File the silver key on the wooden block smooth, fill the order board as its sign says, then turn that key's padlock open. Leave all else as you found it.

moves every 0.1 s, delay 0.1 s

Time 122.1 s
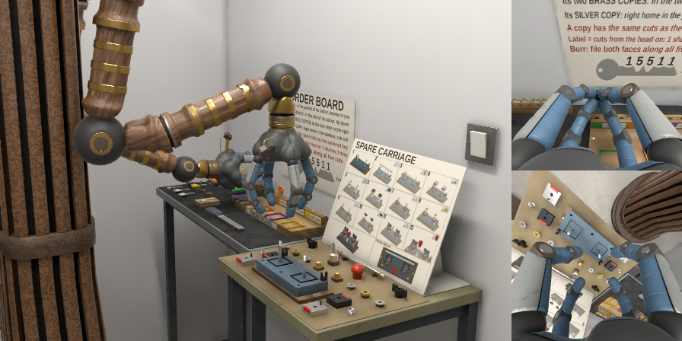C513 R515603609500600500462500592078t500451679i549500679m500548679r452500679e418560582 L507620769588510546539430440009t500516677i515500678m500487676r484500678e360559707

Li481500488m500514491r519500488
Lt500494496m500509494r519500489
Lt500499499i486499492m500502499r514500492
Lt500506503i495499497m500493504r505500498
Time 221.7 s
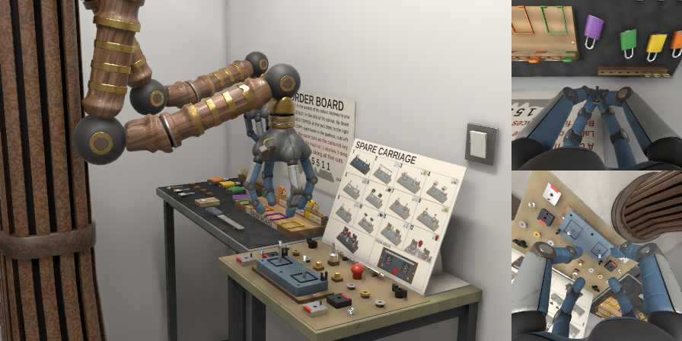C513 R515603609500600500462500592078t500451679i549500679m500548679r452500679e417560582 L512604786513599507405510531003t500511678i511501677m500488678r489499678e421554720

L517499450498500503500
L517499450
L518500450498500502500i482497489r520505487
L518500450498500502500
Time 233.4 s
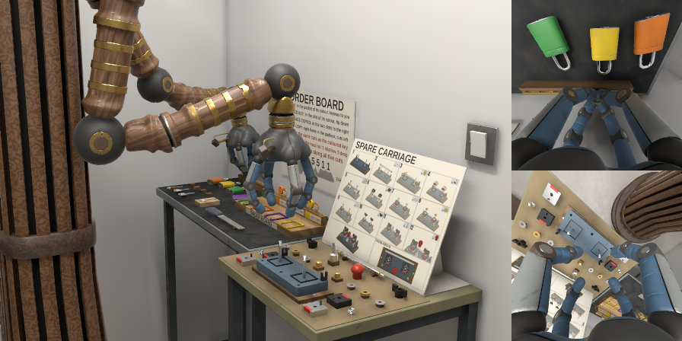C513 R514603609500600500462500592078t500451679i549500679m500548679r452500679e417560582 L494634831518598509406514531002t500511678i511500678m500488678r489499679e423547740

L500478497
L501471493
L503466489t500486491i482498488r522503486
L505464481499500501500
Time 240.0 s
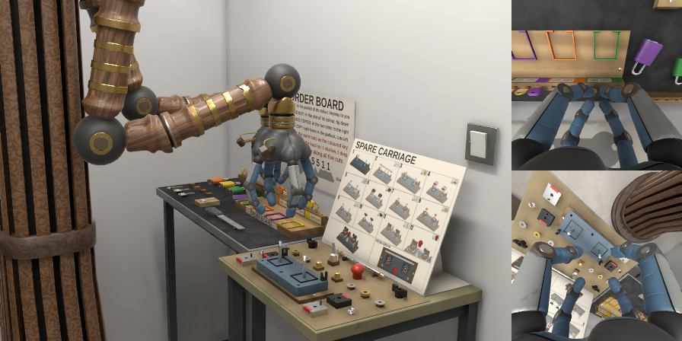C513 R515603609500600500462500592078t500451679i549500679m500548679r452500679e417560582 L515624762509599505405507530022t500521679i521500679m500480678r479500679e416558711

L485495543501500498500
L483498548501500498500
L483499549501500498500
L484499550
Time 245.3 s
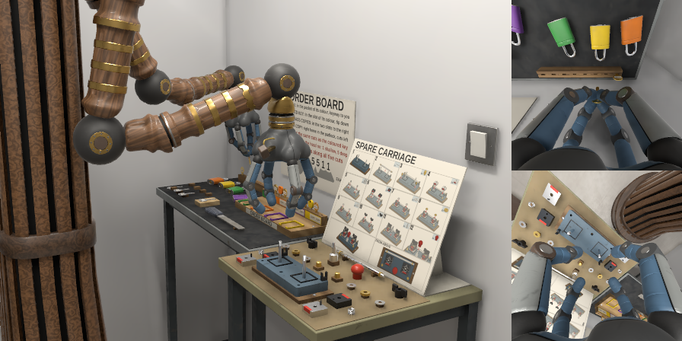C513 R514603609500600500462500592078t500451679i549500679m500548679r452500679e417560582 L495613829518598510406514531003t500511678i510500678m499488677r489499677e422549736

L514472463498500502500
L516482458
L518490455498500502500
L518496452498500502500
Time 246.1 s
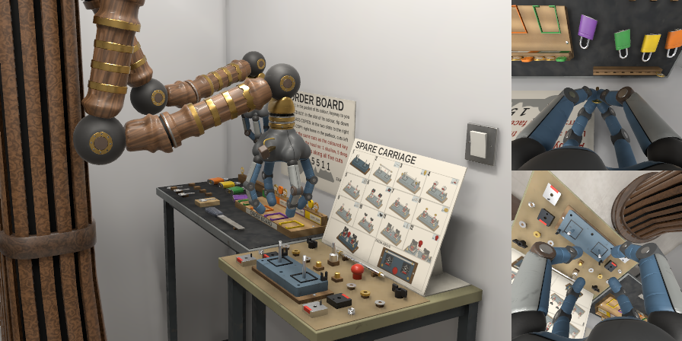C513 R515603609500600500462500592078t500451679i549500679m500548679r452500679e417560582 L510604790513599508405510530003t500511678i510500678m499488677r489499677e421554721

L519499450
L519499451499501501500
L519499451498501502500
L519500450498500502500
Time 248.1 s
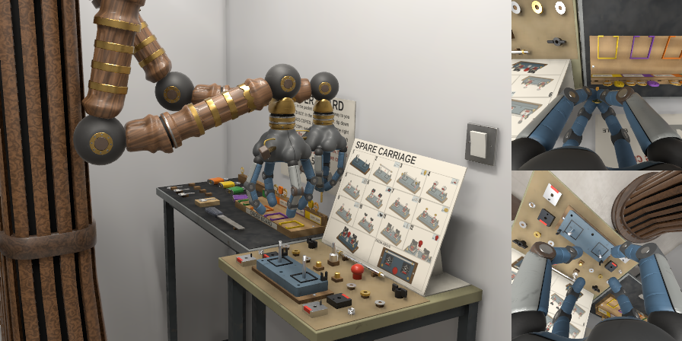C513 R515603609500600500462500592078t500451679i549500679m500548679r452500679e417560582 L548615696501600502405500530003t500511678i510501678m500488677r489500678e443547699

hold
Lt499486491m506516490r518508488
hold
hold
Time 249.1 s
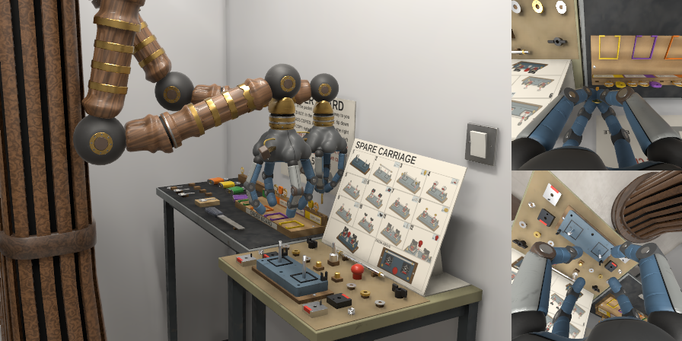C513 R515603609500600500462500592078t500451679i549500679m500548679r452500679e417560582 L548615696501600501405501530003t500511678i510501678m500489677r489500677e443547699

hold
L499507501t499486491i479497486m507515490r518509488
L499514500501500499500
L498517500
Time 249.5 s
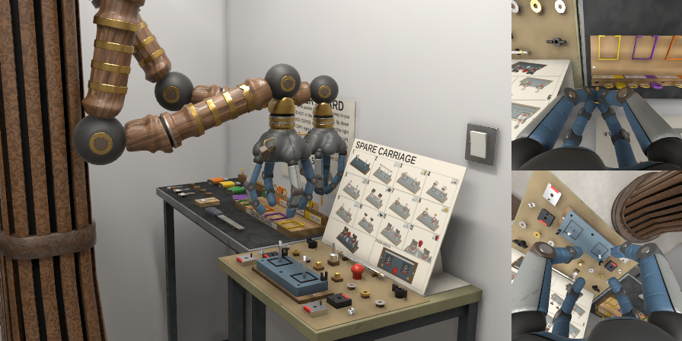C513 R515603609500600500462500592078t500451679i549500679m500548679r452500679e417560582 L548618697501600501405501530003t500511678i510501678m500489677r489500677e443547699

L498516500
L499512500
L499506500
L499502500
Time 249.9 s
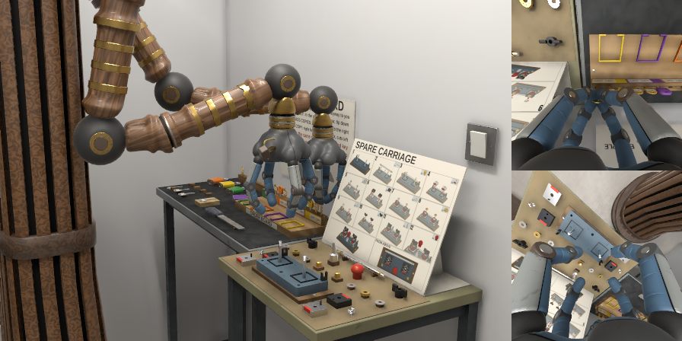C513 R515603609500600500462500592078t500451679i549500679m500548679r452500679e417560582 L548624696502600502405501530003t500511678i510501678m500489677r489500677e442548699

L498500500t499486491m507515491r517510489
hold
hold
L499502501
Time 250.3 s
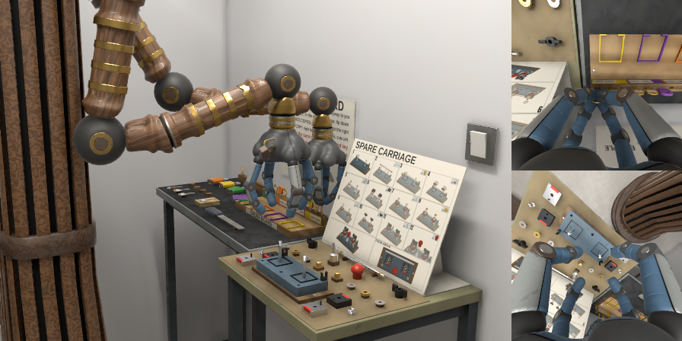C513 R515603609500600500462500592078t500451679i549500679m500548679r452500679e417560582 L548625696502600502405501530003t500511678i510501678m500489677r489500678e442548699

L499505501
L498508500
L498511500
L498510500
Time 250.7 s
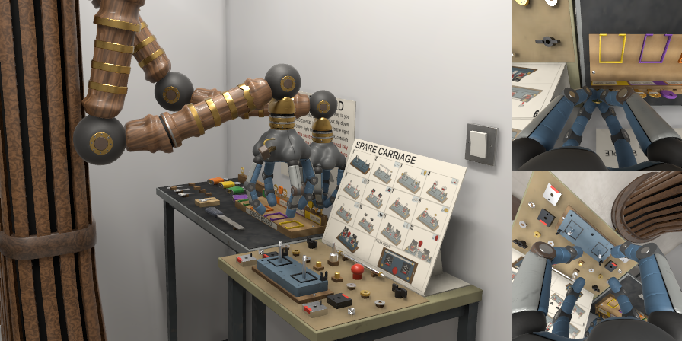C513 R515603609500600500462500592078t500451679i549500679m500548679r452500679e417560582 L548628696502600502405501530003t500511678i510501678m500489677r489500678e442548699

L499506500t499489493i484497490m504511493r513507492
Lt500496498i494499497m502504498r505503498
Lt500501500i501500500m500499500r499500500
L498499501t500501500i501500500m500499500r499500500
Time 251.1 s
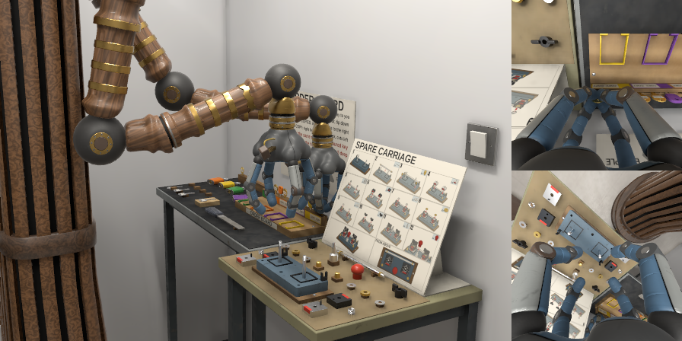C513 R515603609500600500462500592078t500451679i549500679m500548679r452500679e417560582 L548630696502600502405501530005t500512678i511501679m499488677r488500678e443547699

Lt500502499i502500499m500498499r498500499
Lt500502499i502500499m501498499r498501499
Lt500504500i506499500m501495500r495501500
Lt500505501i507499501m501493502r494501501
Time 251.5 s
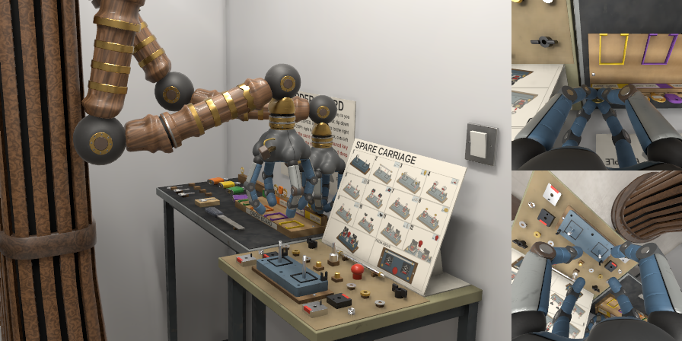C513 R515603609500600500462500592078t500451679i549500679m500548679r452500679e417560582 L548630697502600502405501530011t500516678i514501678m500485677r485500677e443547699

Lm500495502
Li503500501m500498502
hold
hold
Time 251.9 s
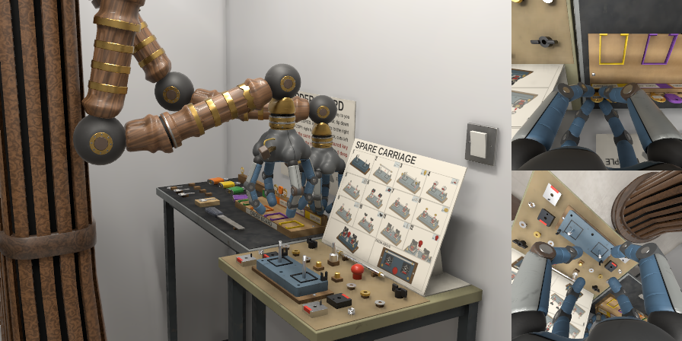C513 R515603609500600500462500592078t500451679i549500679m500548679r452500679e417560582 L548630697502600502405501530020t500519679i520500679m500480679r480500679e443547699

L499495500
L498490501
L496486507
L493484514501500500500t500502500i502500500m500498500r498500500
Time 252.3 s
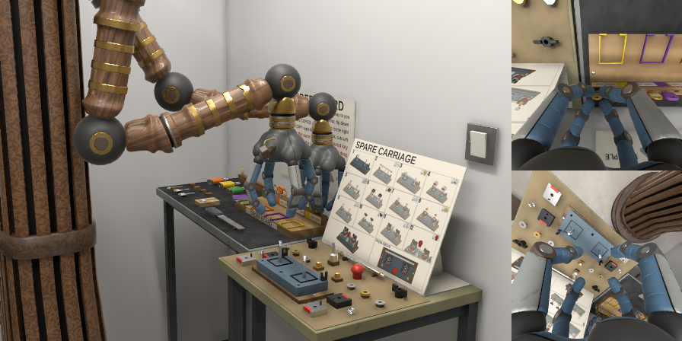C513 R515603609500600500462500592078t500451679i549500679m500548679r452500679e417560582 L547627698502600502405502530019t500519679i520500679m500480679r480500679e441548699

L489487526501500499500
L484491536t500502500
L480496544500500499500
L479498549501500499500
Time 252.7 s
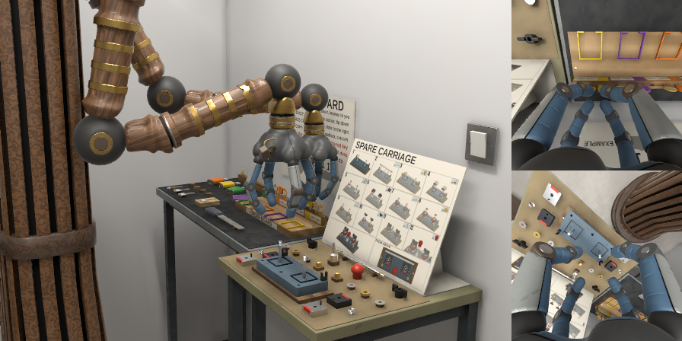C513 R515603609500600500462500592078t500451679i549500679m500548679r452500679e417560582 L542623712504600503405503530023t500521679i522500679m500478679r478500679e434552703

L478500550501500499500
L478500550501500498500
L479500550
L478500549501500499500
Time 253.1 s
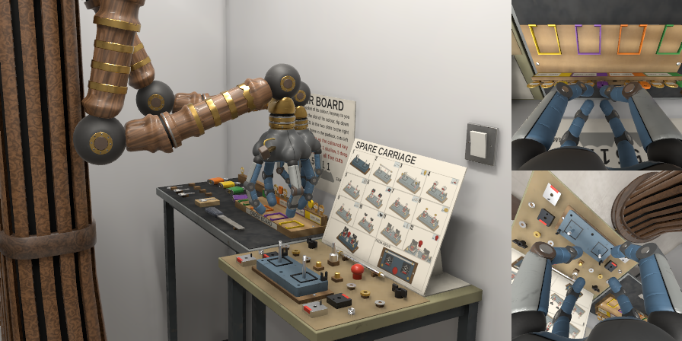C513 R515603609500600500462500592078t500451679i549500679m500548679r452500679e417560582 L533623734506600504405505530023t500522679i522500679m500478679r478500679e426555707

L479499549502500499500
L478500549502500499500
L479499549501500498500
L479499549501500498500
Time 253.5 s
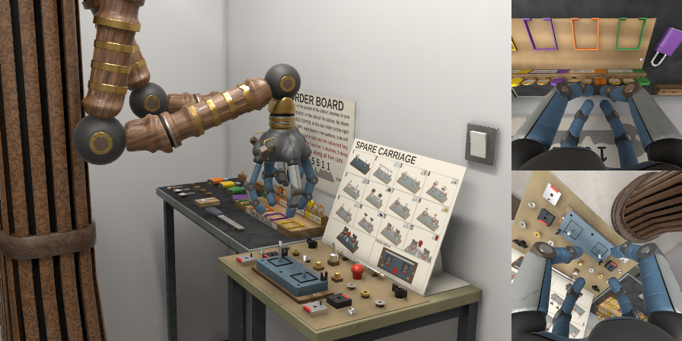C513 R515603609500600500462500592078t500451679i549500679m500548679r452500679e417560582 L524623756509600505405507531023t500522679i522500679m500478679r478500679e421556712

L479499549
L479499549501500499500
L479499549502499498500
L478499549502499498500
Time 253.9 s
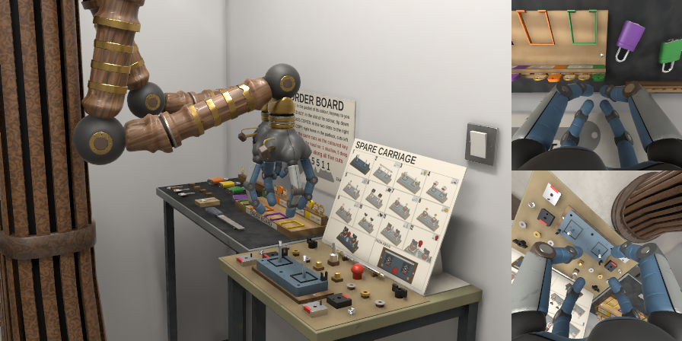C513 R515603609500600500462500592078t500451679i549500679m500548679r452500679e417560582 L515623778511599506405509530023t500522679i522500679m500478679r478500679e419556717

L478499549501500498500
L479499549501500498500
L479501548
L479501549502500499500e506494517
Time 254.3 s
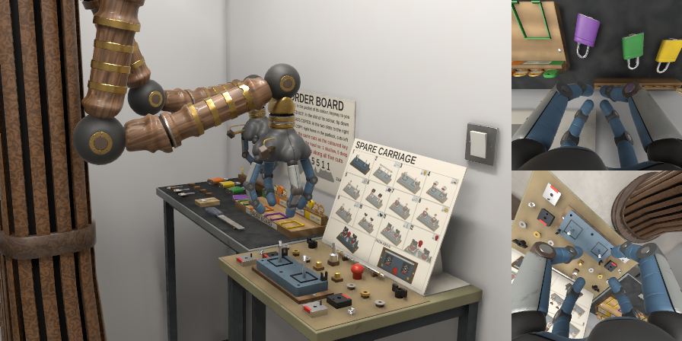C513 R514603609500600500462500592078t500451679i549500679m500548679r452500679e417560582 L506623800514599507405511531023t500522679i522500679m500478679r478500679e420554724

L479502548502500498500e506493518
L479502548
L478502548502499499500
L479503548502499498500
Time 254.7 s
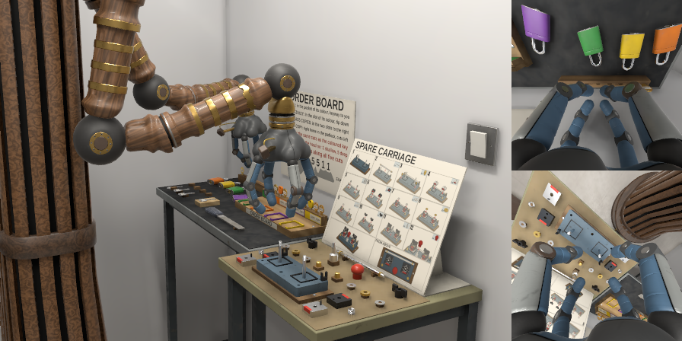C513 R515603609500600500462500592078t500451679i549500679m500548679r452500679e417560582 L497625822516598508406513531023t500522679i522500679m500478679r478500679e422550733

L479504547
L481504544501500499500
L485508534502500499500
L489512524502500499500
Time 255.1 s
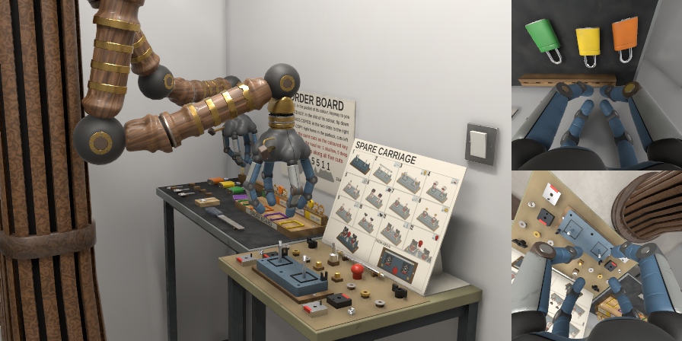C513 R514603610500600500462500592078t500451679i549500679m500548679r452500679e417560582 L489628841518598509406514531023t500522679i522500679m500478679r478500679e424543746

L493515512
L497515504
L499512499
L500507498
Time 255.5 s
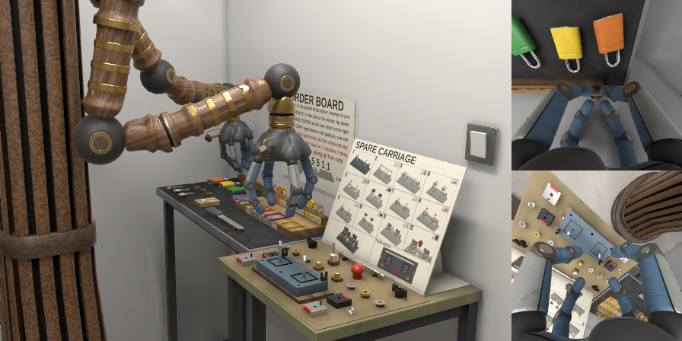C513 R514603609500600500462500592078t500451679i549500679m500548679r452500679e417560582 L487635845518598509406515531023t500522679i522500679m500478679r478500679e424541750

hold
L500500498
hold
hold
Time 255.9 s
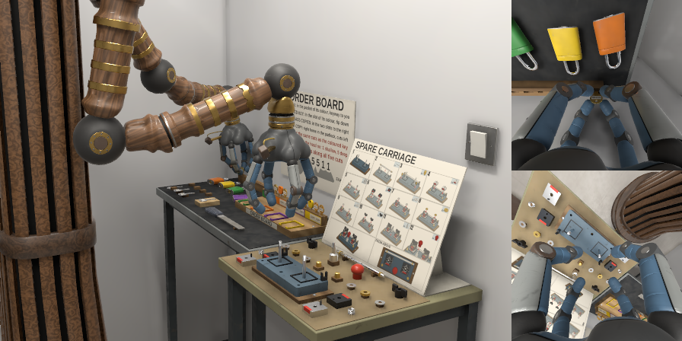C513 R514603609500600500462500592078t500451679i549500679m500548679r452500679e417560582 L487636845518598510406514531023t500522679i522500679m500478679r478500679e424541750

hold
hold
hold
L500498497
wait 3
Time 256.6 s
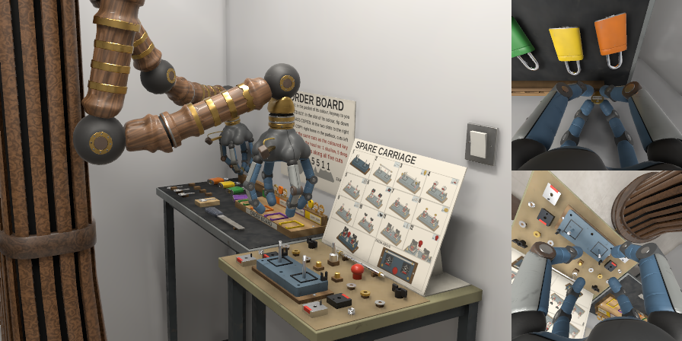C513 R514603609500600500462500592078t500451679i549500679m500548679r452500679e417560582 L488636844518598510406514531023t500522679i522500679m500478679r478500679e424541749

Lt500496500i495500500m500505500r504500500
Lt500495500i494500500m500506500
Lt500495500r505500500
Lt500495500i494500499m500507499r505500500
Lt500495500i494500499m500506499r505500500
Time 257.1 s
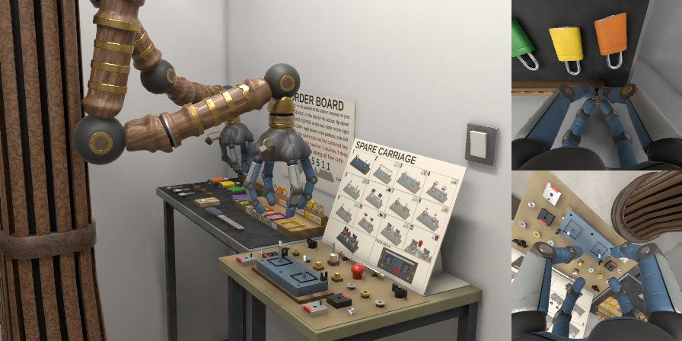C513 R514603609500600500462500592078t500451679i549500679m500548679r452500679e417560582 L488636844518598510406514531013t500517679i517500679m500484679r482500679e424541749

Lt500495500i494500500m500506500r505500500
Lt500495500i500499500m500501500r506500500
Lt500496497i494499496m500507496r506500496
Lt500491494i485499491m501516490r514500491
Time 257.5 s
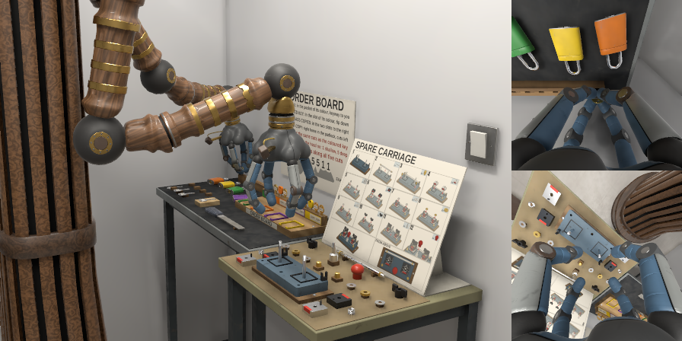C513 R514603609500600500462500592078t500451679i549500679m500548679r452500679e417560582 L488636844518598510406514531006t500512680i514500680m500486680r486499680e424541749

Lt500487490i478500485m501523484r521501485
Li479499487
Li481499488
Lm502520487r519501488
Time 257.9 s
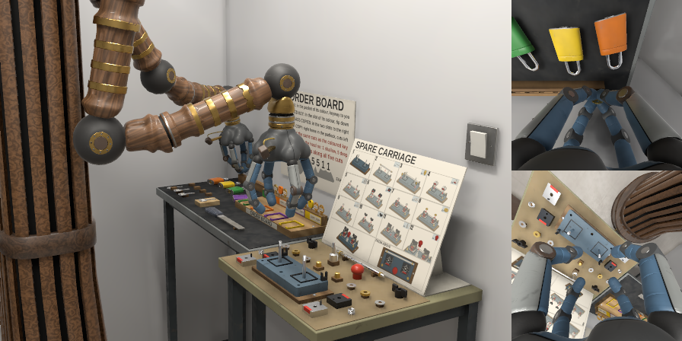C513 R514603609500600500462500592078t500451679i549500679m500548679r452500679e417560582 L488636844518598510406514531002t500511677i511501677m499489678r488500678e424541749

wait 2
L500494498
L500490498
L500485498
L500480497
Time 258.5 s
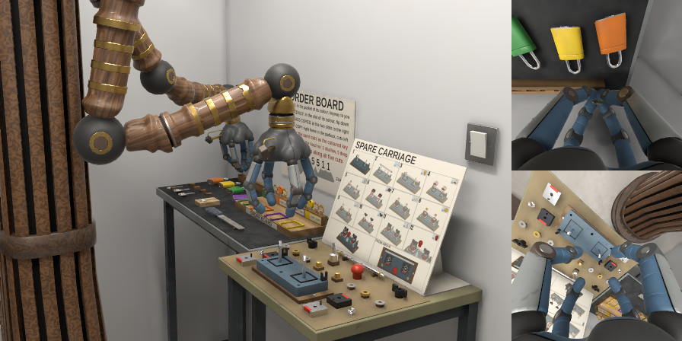C513 R514603609500600500462500592078t500451679i549500679m500548679r452500679e417560582 L488634844518598510406514531002t500511677i511501677m499489678r488500678e424542748

L501473494
L503466490
L505460484499500501500i482498488r518502488
L507458479
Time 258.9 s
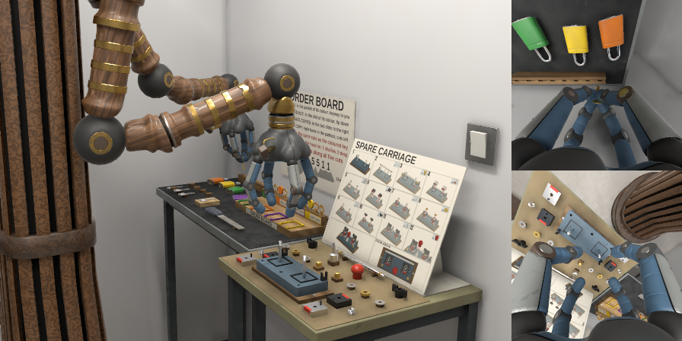C513 R514603609500600500462500592078t500451679i549500679m500548679r452500679e417560582 L488621841518598510406514531002t500511677i511501677m499489678r488500678e423545744

L510461473499500501500
L511468467498500502500
L514479461
L516489456498501502500
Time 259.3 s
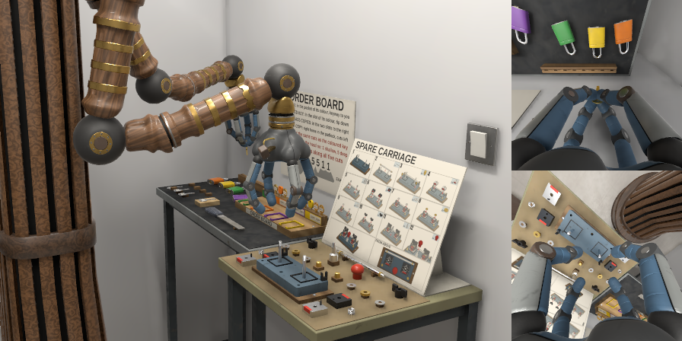C513 R514603609500600500462500592078t500451679i549500679m500548679r452500679e417560582 L492607831517598510406513530002t500511677i511501677m499489678r488500677e422548738

L518495451498501503500
L518498449498500503500i482497489m503520487r518503489
L518500449498500502500
L518500449498500502500
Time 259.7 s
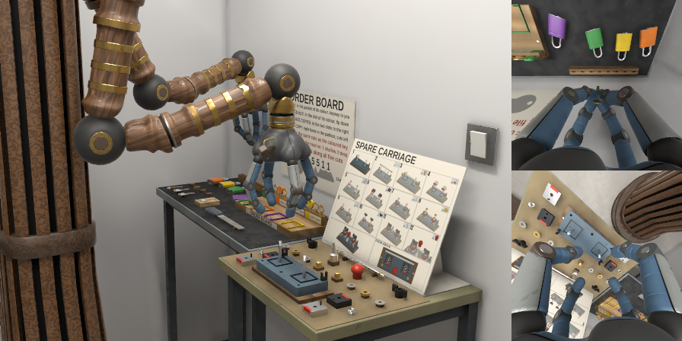C513 R515603609500600500462500592078t500451679i549500679m500548679r452500679e417560582 L501604809513599508405510530002t500511677i511501677m499489678r488500677e421552727

L518500449498500503500
L518500450498500503500
L518500450498501502500
L518499450498501502500
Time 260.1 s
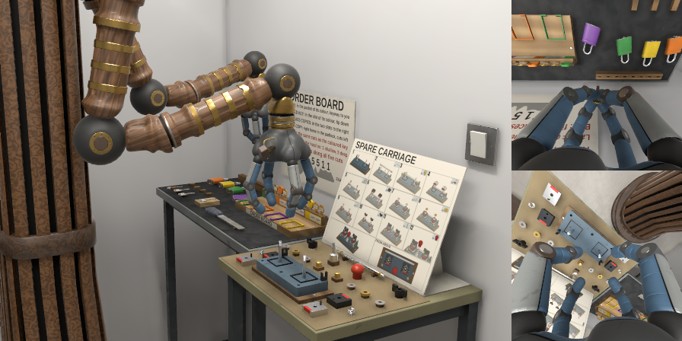C513 R515603609500600500462500592078t500451679i549500679m500548679r452500679e417560582 L509604787509599506405507530002t500511677i511501677m499489678r488500677e421555719

L518499450498500502500
L517499450498500502500
L517500450498500502500
L517501451498500502500
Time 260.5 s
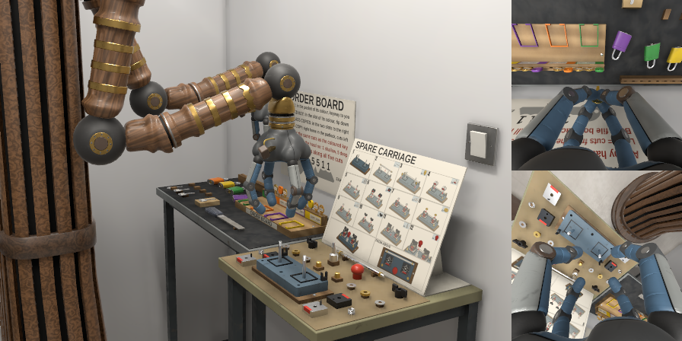C513 R515603609500600500462500592078t500451679i549500679m500548679r452500679e417560582 L517604765506600504405505530002t500511677i511501677m499489678r488500677e422555714

L517506453498500502500
L516512456498500502500
L513518462m504521487r518504489
L510521469499500501500
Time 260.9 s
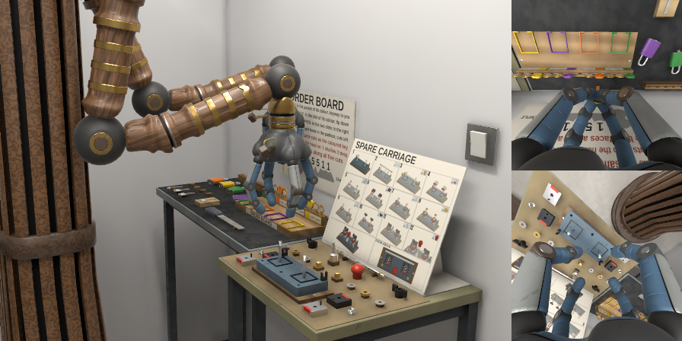C513 R515603609500600500462500592078t500451679i549500679m500548679r452500679e417560582 L524608745503600502405502530002t500511677i511501677m499489678r488500677e425555710

L506518478
L504512486499501500500
L501505494
hold
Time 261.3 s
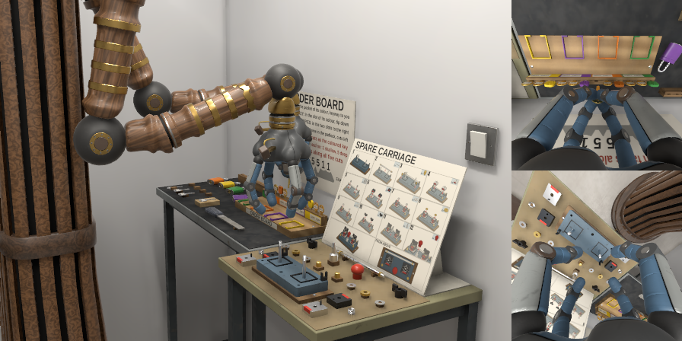C513 R515603609500600500462500592078t500451679i549500679m500548679r452500679e417560582 L527615736501600501405501530002t500512677i511501677m500490678r488500677e426555708

hold
hold
L499500500
hold
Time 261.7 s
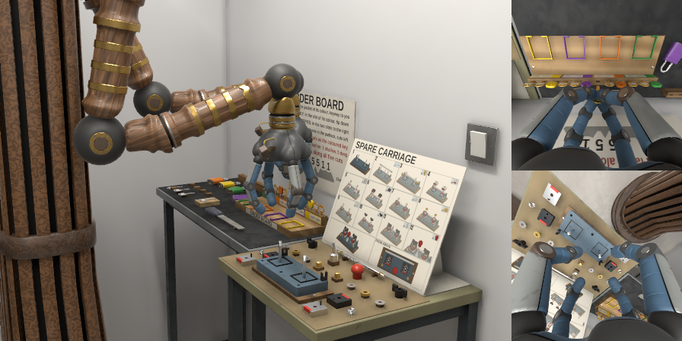C513 R515603609500600500462500592078t500451679i549500679m500548679r452500679e417560582 L527615736502600501405501530002t500512677i511501677m500490678r488500677e426555708

hold
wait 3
L498499501t500487493i482496489m505520486
hold
L498500501
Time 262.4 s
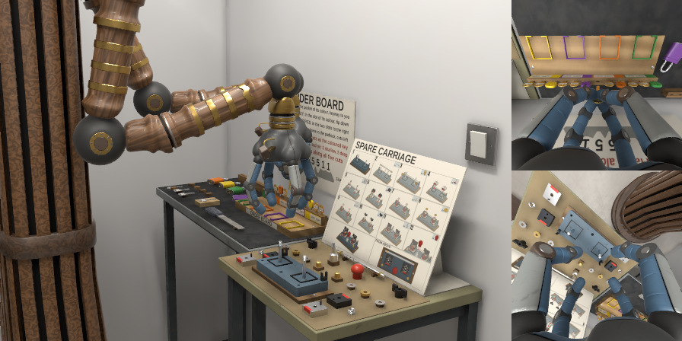C513 R515603609500600500462500592078t500451679i549500679m500548679r452500679e417560582 L527615736502600501405501530002t500512678i511501678m500490678r488500677e426555708

hold
hold
L499507499501500499500
L498514499503500497500
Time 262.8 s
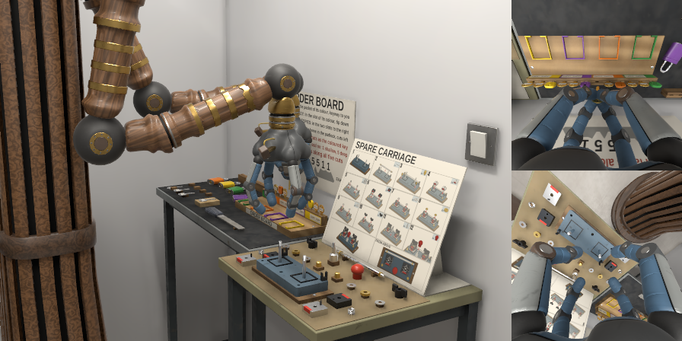C513 R515603609500600500462500592078t500451679i549500679m500548679r452500679e417560582 L527617736502600501405502530002t500511678i511501678m500490678r488500677e425555708

L498518499503500497500
L498516499502500497500t500487492i481495488r517505489
L499511499
L499506500
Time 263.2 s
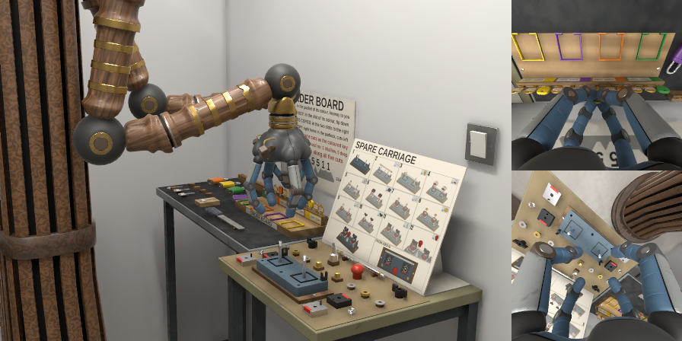C513 R515603609500600500462500592078t500451679i549500679m500548679r452500679e417560582 L527624736506600504405504530002t500511678i511501678m500490678r488500677e422556707

L499502500
hold
hold
L499502500
L499505500
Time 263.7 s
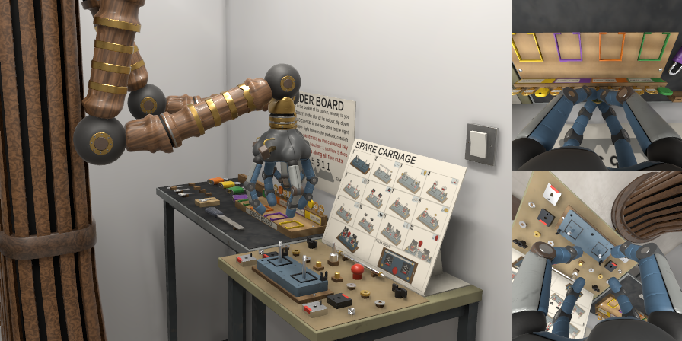C513 R515603609500600500462500592078t500451679i549500679m500548679r452500679e417560582 L527624736506600504405504530002t500511678i511501678m500490678r488500677e422556707

L499509500
L498511500
L499510500
L499507500t500490494i486496491m504516490r513504492
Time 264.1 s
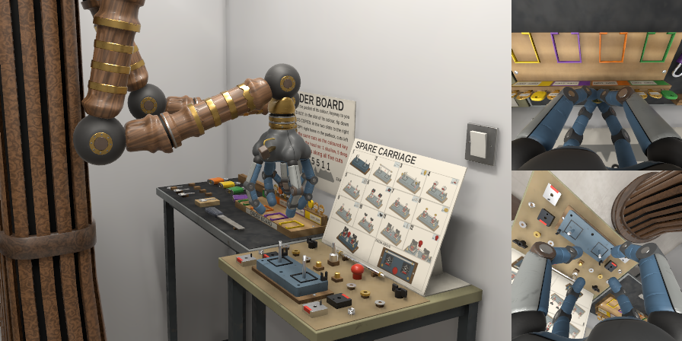C513 R515603609500600500462500592078t500451679i549500679m500548679r452500679e417560582 L527629736506600504405504530002t500511678i511501678m500490678r488500677e422556707

Lt500497498i495499497m502505497r505501497
Lt500501500i501500500m500499500r499500500
Lt500501500i501500500m500499500r499500500
Lt500502500i502500500m500499500r498501500
Lt500502499i502500499m501498499r498501499
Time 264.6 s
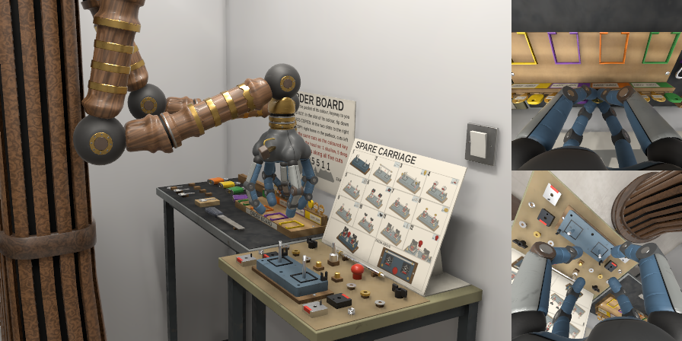C513 R515603609500600500462500592078t500451679i549500679m500548679r452500679e417560582 L527630736506600504405504530006t500514678i513501678m499487679r486500678e422556707

Lt500505500i505499500m501494500r495501500
Lt500506500i506499500m501493500r494500500
Lt500504501i505499501
Lr498500501
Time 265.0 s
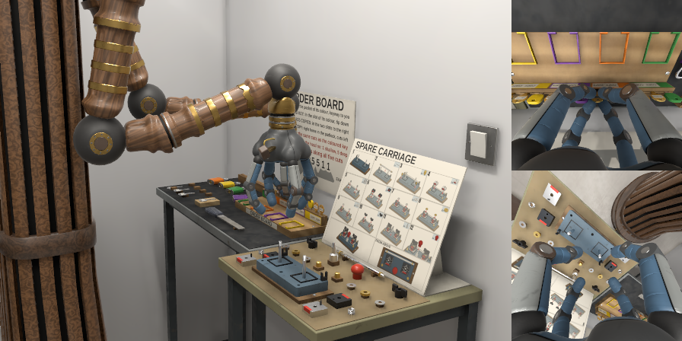C513 R515603609500600500462500592078t500451679i549500679m500548679r452500679e417560582 L527630736506600504405504530017t500519678i518501678m500482678r481500678e422556707

Lr500500501
hold
hold
L499495500
L498491501
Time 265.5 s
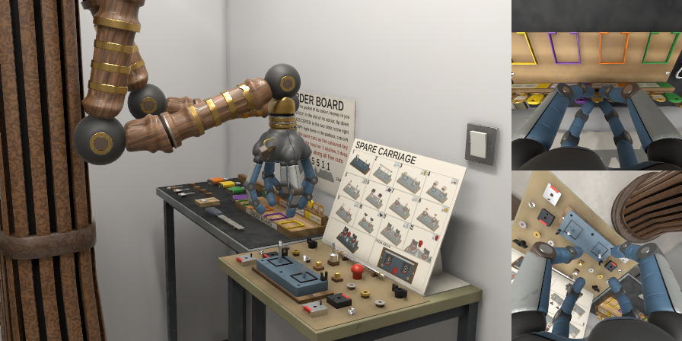C513 R515603609500600500462500592078t500451679i549500679m500548679r452500679e417560582 L527630736506600504405504530020t500520679i519500678m500480678r480500679e422556707

L495487505500501500500
L491485511500502500500t500503500i504500501m500497501r497500500
L485486521500504501500t500509500i509500501m500491501r491500500
L479491530499507501500t500514500i514500500m500486500r486500500
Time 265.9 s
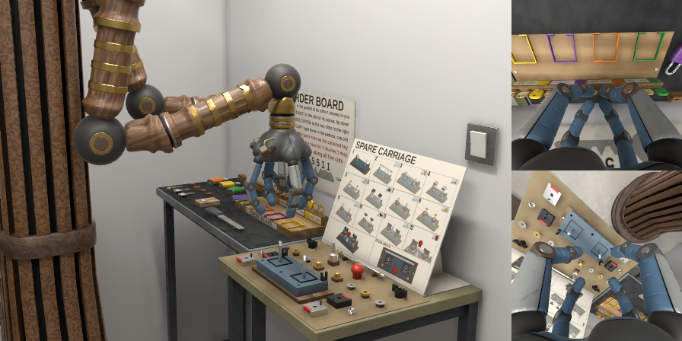C513 R515603609500600500462500592078t500451679i549500679m500548679r452500679e417560582 L525624740506600504406504533022t500521679i521500679m500479679r479500679e421557707

L475495537499508501500t500517500i517500500m500483500r482500500
L471498541500509502500
L470500543500510502500
L470500543500510502500
